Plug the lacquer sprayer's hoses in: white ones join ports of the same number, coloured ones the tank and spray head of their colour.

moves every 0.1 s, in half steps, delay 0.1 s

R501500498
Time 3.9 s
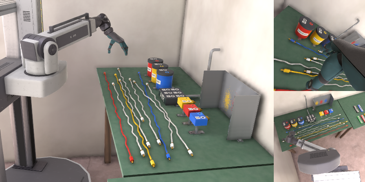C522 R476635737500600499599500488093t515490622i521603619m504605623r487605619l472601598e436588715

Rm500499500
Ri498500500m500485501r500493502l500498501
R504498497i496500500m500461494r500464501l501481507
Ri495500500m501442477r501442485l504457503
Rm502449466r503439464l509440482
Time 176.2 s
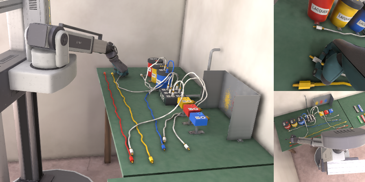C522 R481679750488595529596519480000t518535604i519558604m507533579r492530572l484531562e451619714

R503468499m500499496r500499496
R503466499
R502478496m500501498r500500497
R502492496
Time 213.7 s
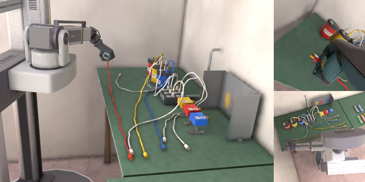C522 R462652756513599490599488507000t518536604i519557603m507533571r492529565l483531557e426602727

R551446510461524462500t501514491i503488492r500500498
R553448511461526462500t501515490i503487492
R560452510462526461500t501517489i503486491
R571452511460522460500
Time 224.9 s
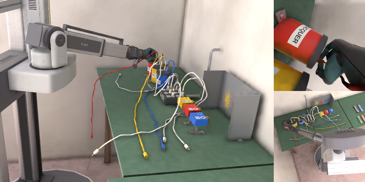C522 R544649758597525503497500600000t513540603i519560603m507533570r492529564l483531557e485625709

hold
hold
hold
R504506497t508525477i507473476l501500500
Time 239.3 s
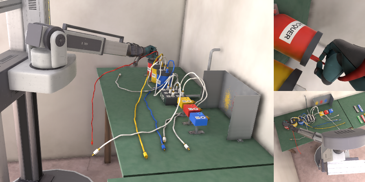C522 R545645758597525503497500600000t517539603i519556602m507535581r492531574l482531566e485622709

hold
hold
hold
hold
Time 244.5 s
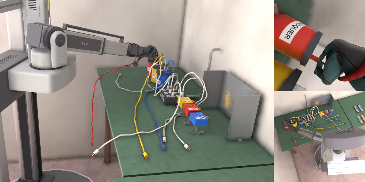C522 R545645758597525503497500600000t517539603i519556602m507535581r492531574l482531566e485622709

hold
hold
hold
hold
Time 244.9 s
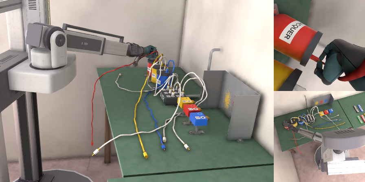C522 R545645758597525503497500600000t517539603i519556602m507535581r492531574l482531566e485622709

hold
hold
hold
hold
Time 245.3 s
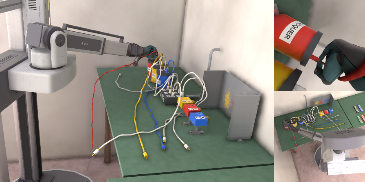C522 R545645758597525503497500600000t517539603i519556602m507535581r492531574l482531566e485622709

hold
hold
hold
hold
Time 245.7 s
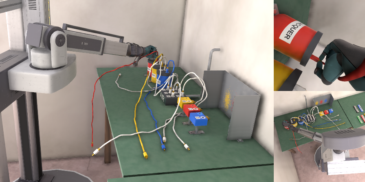C522 R545645758597525503497500600000t517539603i519556602m507535581r492531574l482531566e485622709

hold
hold
hold
hold
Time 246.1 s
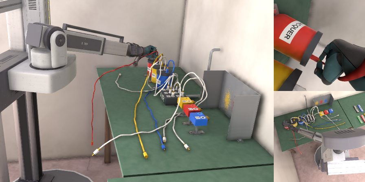C522 R545645758597525503497500600000t517539603i519556602m507535581r492531574l482531566e485622709

hold
hold
hold
hold
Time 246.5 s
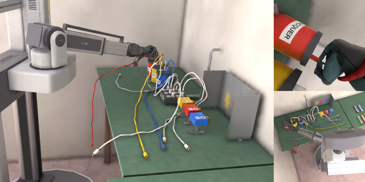C522 R545645758597525503497500600000t517539603i519556602m507535581r492531574l482531566e485622709

hold
hold
hold
hold
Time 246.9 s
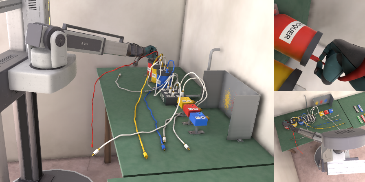C522 R545645758597525503497500600000t517539603i519556602m507535581r492531574l482531566e485622709

hold
hold
hold
hold
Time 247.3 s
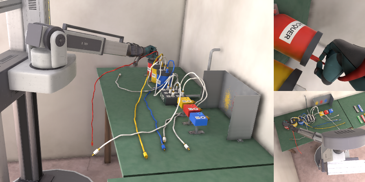C522 R545645758597525503497500600000t517539603i519556602m507535581r492531574l482531566e485622709

hold
hold
hold
hold
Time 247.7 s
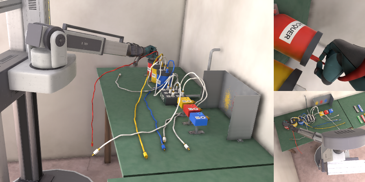C522 R545645758597525503497500600000t517539603i519556602m507535581r492531574l482531566e485622709

hold
hold
hold
hold
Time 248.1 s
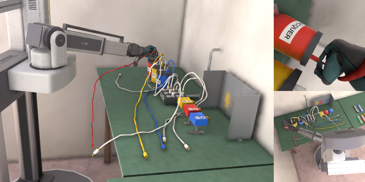C522 R545645758597525503497500600000t517539603i519556602m507535581r492531574l482531566e485622709

hold
hold
hold
hold
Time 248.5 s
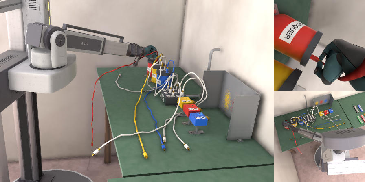C522 R545645758597525503497500600000t517539603i519556602m507535581r492531574l482531566e485622709

hold
hold
R506506496t501502499m500500501r500499500
R502502496500500500500t501499501i500499501m500500502r500500501l500501502
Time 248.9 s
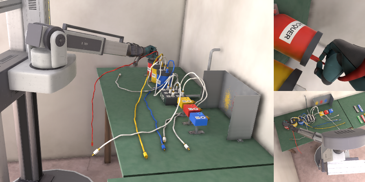C522 R545645758597525503497500600000t517539603i519556602m507535581r492530574l482531566e485622709

R501500498t500494501i499506502m500501503r500500503
R497500496t500490502i498510503m500501503r500501503l500501502
R473496495t500490502i498510502m500501503l500501502
R442486495t501494501m500501503l500501503
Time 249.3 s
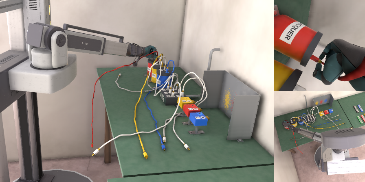C522 R542645758597525503497500600005t517530605i518565605m507536585r492531577l482532568e483621708

R418470494t501498499i500502500
R413450494502500501500t501500499
R431424494509504505500
R454414494518510513500
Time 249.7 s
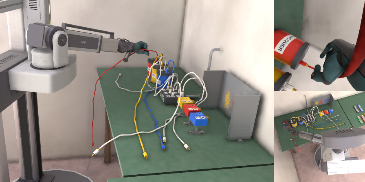C522 R525634757597526503498497600008t518528604i518567605m507536587r492531578l482532570e467612706

R462462490529518531500
R462524481538526544500t499500500
R457548478540530549500
R454546479542532550500
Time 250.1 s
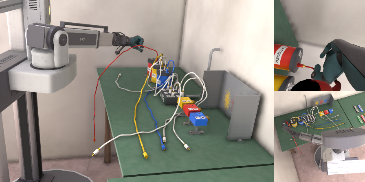C522 R516635754585553497519474595008t518529604i518567605m507536587r492531578l482532570e460607706

R454538481542534550500t499500500
R451534482541536552500
R452532480539538551500
R454528481538540548500
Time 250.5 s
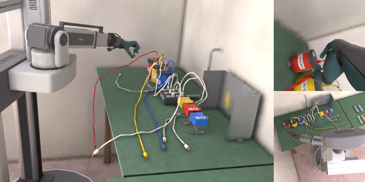C522 R504644750558581499555461574008t517529604i518567605m507536587r492531578l482532570e453607705

R452526480538542548500
R452526480537542548500
R447526480535544547500
R446526479532546548500
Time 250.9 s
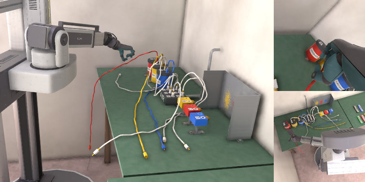C522 R492651747528596511587470540008t517529604i518567605m507536587r492531578l482532570e447605704

R441530479528548547500
R440536481525548548500
R449550490520548546500
R465562498513544540500
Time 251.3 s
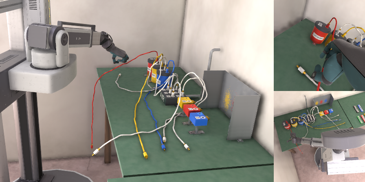C522 R478659744500597525600499502008t517529604i518567605m507536587r492531578l482532570e443606704

R486560506506532528500
R499550511501520516500
R504528506498508508500
hold
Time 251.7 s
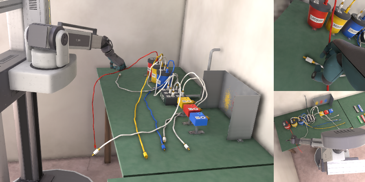C522 R476670746491596528598514485008t517529604i518567605m507536587r492531578l482532570e445612709

hold
R501500498500500500500
R503500499
hold
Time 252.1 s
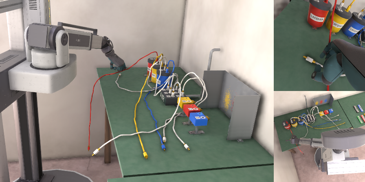C522 R476670746491596528598514485008t517529604i518567605m507536587r492531578l482532570e445613709

hold
hold
hold
hold
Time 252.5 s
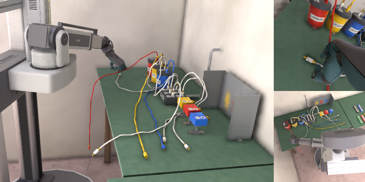C522 R476670746491596528598514485008t517529604i518567605m507536587r492531578l482532570e445612709

hold
hold
hold
hold
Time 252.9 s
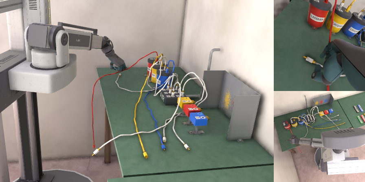C522 R476670746491596528598514485008t517529604i518567605m507536587r492531578l482532570e445612709

hold
hold
hold
hold
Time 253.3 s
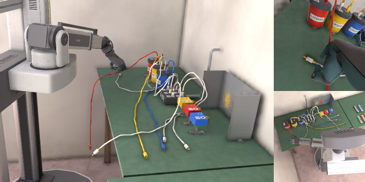C522 R476670746491596528598514485008t517529604i518567605m507536587r492531578l482532570e445612709

hold
hold
hold
hold
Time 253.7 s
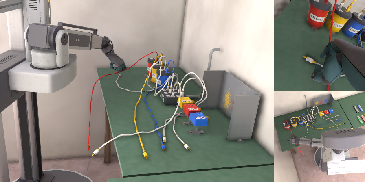C522 R476670746491596528598514485008t517529604i518567605m507536587r492531578l482532570e445612709

hold
hold
hold
hold
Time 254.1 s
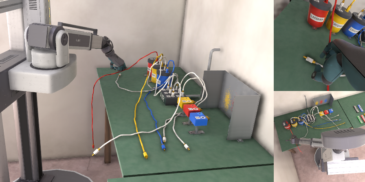C522 R476670746491596528598514485008t517529604i518567605m507536587r492531578l482532570e445612709

hold
hold
hold
hold
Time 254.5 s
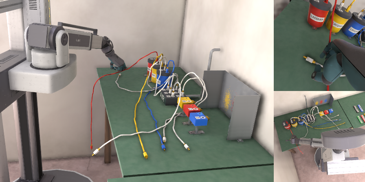C522 R476670746491596528598514485008t517529604i518567605m507536587r492531578l482532570e445612709

hold
hold
hold
hold
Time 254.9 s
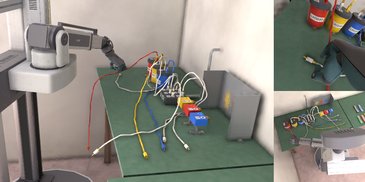C522 R476670746491596528598514485008t517529604i518567605m507536587r492531578l482532570e445612709

hold
hold
hold
hold
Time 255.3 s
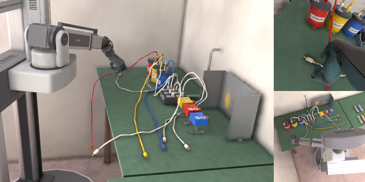C522 R476670746491596528598514485008t517529604i518567605m507536587r492531578l482532570e445612709

hold
hold
R510516512
R517534524
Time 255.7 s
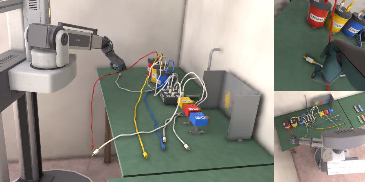C522 R477672748491596528598514485008t517529604i518567605m507536587r492531578l482532570e446614711

R516544522500502500500
R512542513
R504534504m499500500
R503524499
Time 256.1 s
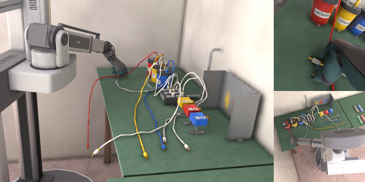C522 R478681751491596527598514484008t517529604i518567605m506536587r492531578l482532570e448622715

R501512498
hold
R501504498501500503500
Ri499501502
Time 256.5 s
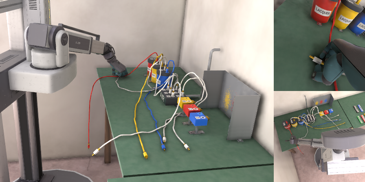C522 R479681751491596528598514484007t517529604i518566604m506536587r492531578l482532570e448623715

hold
hold
R498504499t501500500i499502502m501500500
Ri499503502
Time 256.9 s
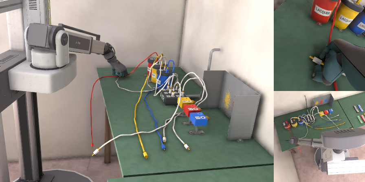C522 R479681751491596528598514484007t517529604i518566604m506536587r492531578l482532570e448623715

Rt500502500i499499501
Rt500505500i500496501
hold
Rt500504500i500496500
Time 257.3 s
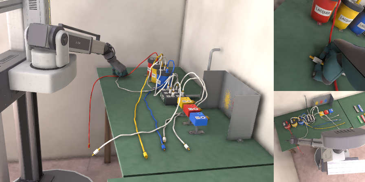C522 R479682751491596528598514484002t518532604i518562604m507537587r492531578l482532570e448623715

Ri501496500
Rt500502500i500500501
Rt500500499i500498499
Rt501504497i501495497m500498496r500499497l501499498
